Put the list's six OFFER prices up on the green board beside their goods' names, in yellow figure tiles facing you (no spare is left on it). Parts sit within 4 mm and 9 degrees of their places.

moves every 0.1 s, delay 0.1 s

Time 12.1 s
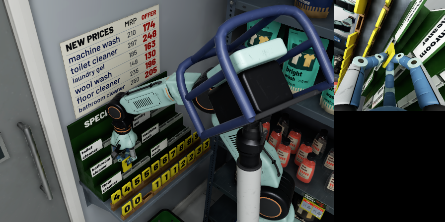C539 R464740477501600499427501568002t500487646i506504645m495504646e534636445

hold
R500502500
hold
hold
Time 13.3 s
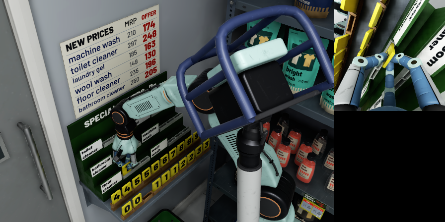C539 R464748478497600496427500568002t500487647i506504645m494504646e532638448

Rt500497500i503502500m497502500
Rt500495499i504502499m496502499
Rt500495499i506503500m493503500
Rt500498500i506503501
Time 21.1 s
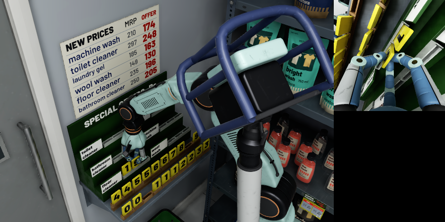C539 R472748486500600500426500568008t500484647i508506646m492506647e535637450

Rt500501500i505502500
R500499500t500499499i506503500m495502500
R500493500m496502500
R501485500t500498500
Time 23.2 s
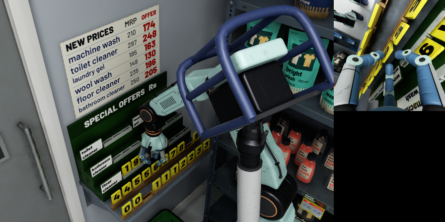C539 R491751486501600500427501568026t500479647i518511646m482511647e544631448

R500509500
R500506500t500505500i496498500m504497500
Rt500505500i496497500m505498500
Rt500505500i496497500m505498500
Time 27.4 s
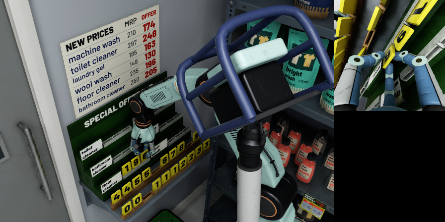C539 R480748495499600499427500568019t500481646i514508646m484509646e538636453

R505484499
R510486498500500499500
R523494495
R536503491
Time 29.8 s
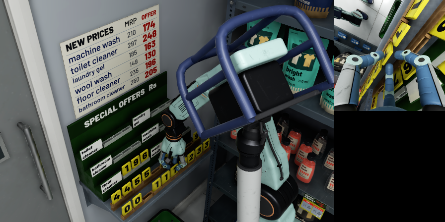C539 R509757485501600499427502568024t500480646i517510647m483510647e551628447

Rt500504500i496497500m504498500
Rt500504500i496497500m504498500
Rt500504500i495498500m504497500
Rt500504500i495498500m504497500
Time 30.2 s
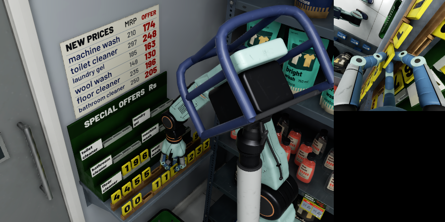C539 R509758485501600499427501568012t500485646i512507647m489507647e550629448

Rt500499500i499500500m505497500
R499499500m505497500
R499494500t500502499i498498499m502498499
R500487500t500509496i491494495m507495495
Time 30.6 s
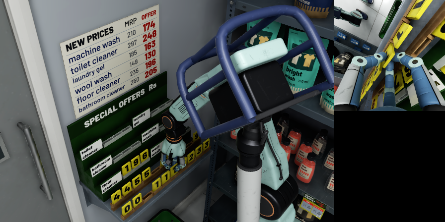C539 R509758485501600499427501568008t500485647i510506647m493505648e550629448

R501475502t500515494i485491491m512492491
R501465505t500516492i483490489m516490488
R501463514i485490489
R502466525500500500500i486489490m515489489
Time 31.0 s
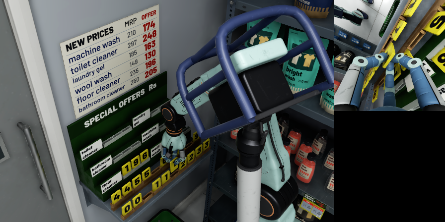C539 R509748486501600499427501568002t500488646i506505646m494505646e555625443

R502472535i485490489m514489489
R501478543
R500487547500500501500
R499493548
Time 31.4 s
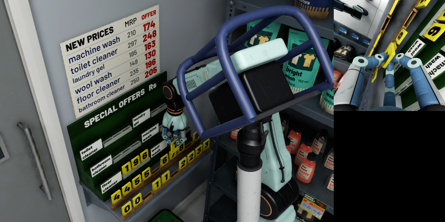C539 R510735501501600499427501568002t500488646i506505645m494504646e557625445

R497501543
R494510537
R494518525
R495521514
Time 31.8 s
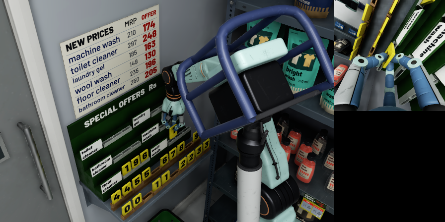C539 R508735519500600498427501568002t500488646i506505645m494504646e552632457

R497518506
R499512502
R500506500
hold
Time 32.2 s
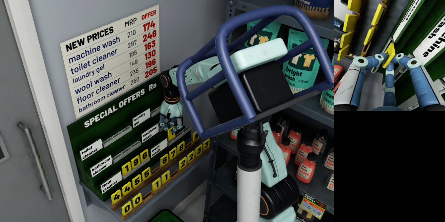C539 R507743523500600499427501568002t500488646i506505645m494504646e549636462

Rm513488489
hold
hold
R500501500499499502500
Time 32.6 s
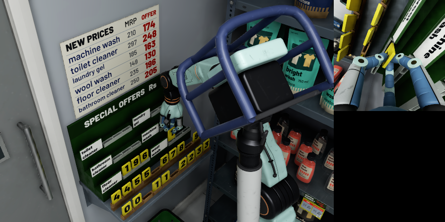C539 R507743523500600499427501568002t500488646i505505645m494504646e549636462

R501503501498498503500
R501506501498499502500
R500509501
R500510500
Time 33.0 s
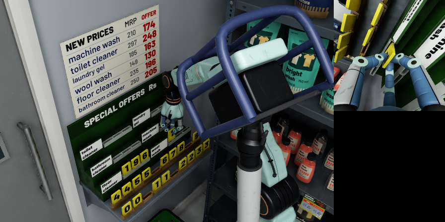C539 R507745523497600497426500567002t500488646i505505645m494504646e549636463

R500509500t500511494i489492492m510491493
R500506500t500504498i496497498m503497498
Rt500499500i501501500m499501500
Rt500497500i503502500m497501500
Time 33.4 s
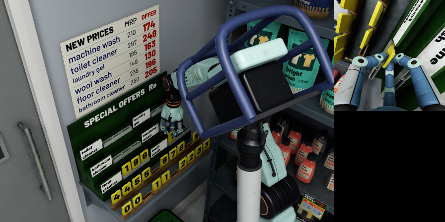C539 R507748523497600496426500567003t500487647i506505645m494504646e548637464

Rt500495500i504502500m496502500
Rt500495500i506503501m493503500
Rt500497500i506502501
Rt500501500i505501501
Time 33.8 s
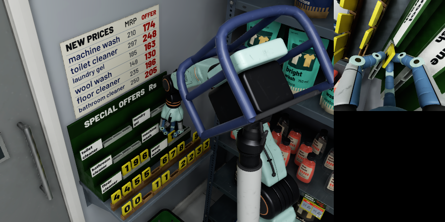C539 R507748523497600496426500567013t500482647i510507646m489507646e548637464

R500498500t500498500i506502500m495503500
R500493500
R501487500
R505484498
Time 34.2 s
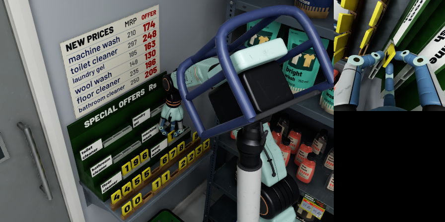C539 R507747523497600496426500567023t500480647i516510646m484510646e548637464

R510485497501500499500
R522494493501500498500
R535503489501501498500
R542510485
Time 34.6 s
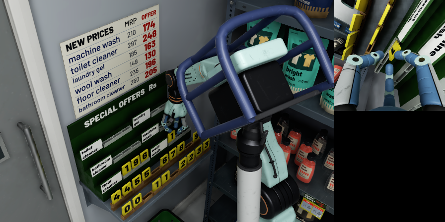C539 R512742522498600498426500567025t500479647i518510646m482511646e552633460

R545513483501501498500
R538515483
R528516486501501498500
R516514491
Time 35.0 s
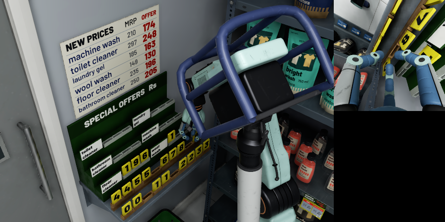C539 R530747515500600499427500568025t500479647i518510646m482511646e558629455

R507511496
hold
R500502500
hold
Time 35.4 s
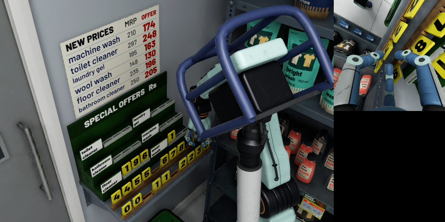C539 R535752513501600500427501569025t500479647i518510646m482511646e559629455

hold
R500506500
R500511500
R500513500
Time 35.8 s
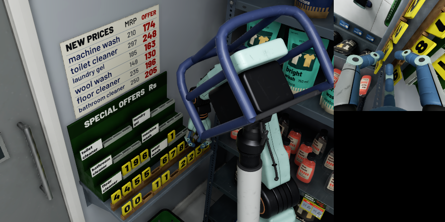C539 R535754513501600500427501569025t500479647i518510646m482511646e559629455

R500511500t500505500i496498500m503498500
R500508500
R500505500t500505500i496498500m504498500
R500503500t500505500i496498500m504498500
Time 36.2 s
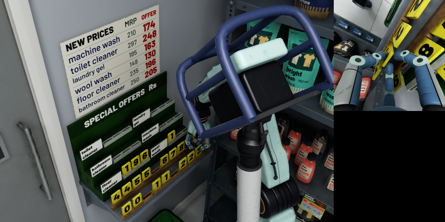C539 R535758513501600500427501569018t500483647i515509646m485509646e557631458

Rt500505500i496498500m504498500
Rt500505500i496497500m504497500
Rt500500499i496497500m504497500
Rt500499499i500499500m504497500
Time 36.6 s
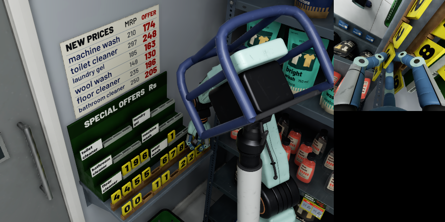C539 R535758512501600500427501569010t500487648i511507647m489507647e557631459

Rm505497500
Rm505497500
R500499500m505497500
R500493500t500506498i493496497m506496496
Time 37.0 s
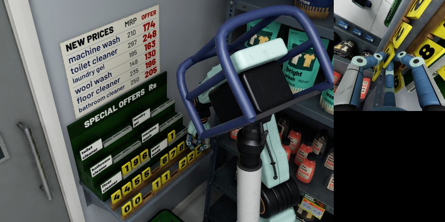C539 R535758513501600500427501569008t500485647i511506647m493505648e557631459

R500484500t500511495i487493493m511492491
R498469502t500515492i483490489m515490487
R495459505499499501500m515490488
R487459512i485491490
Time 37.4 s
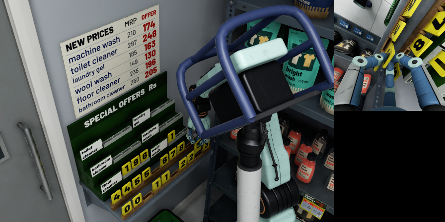C539 R534748513501600500427501569002t500487646i507504645m496504645e559628454

R479466521
R471481529
R467496532
R469509530500500501500
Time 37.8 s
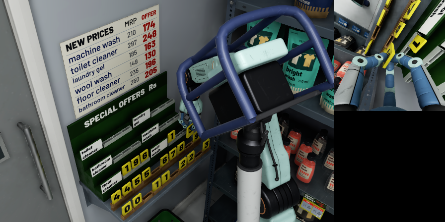C539 R524736523500600499427501568002t500487646i507504645m496504645e558629455

R476515524
R486515513
R494512505
R498506502
